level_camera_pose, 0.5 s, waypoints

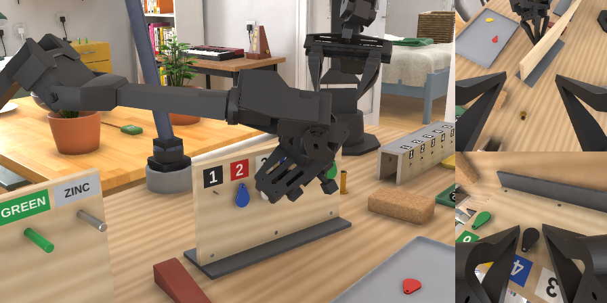R 95 299 719, -3 72 69, -75 44 -49, 30. L 182 186 856, -29 76 -58, -92 -7 38, 66. Camera 402, -1 32 95, 100 3 0
R524575430497572569425544451030 L545546464471576442408493538066

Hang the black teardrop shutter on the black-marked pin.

R523575431498572569425545451030 L545547464471576442408493538066
